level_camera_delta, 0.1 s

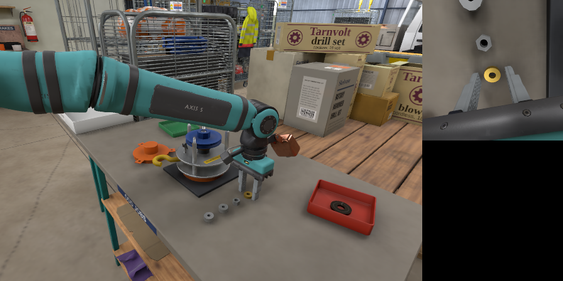R 118 436 571, 0 100 0, -66 0 76, 40. Base. Camera 454, 1 43 90, 100 -2 0

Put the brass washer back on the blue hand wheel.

R499503499 B500500500
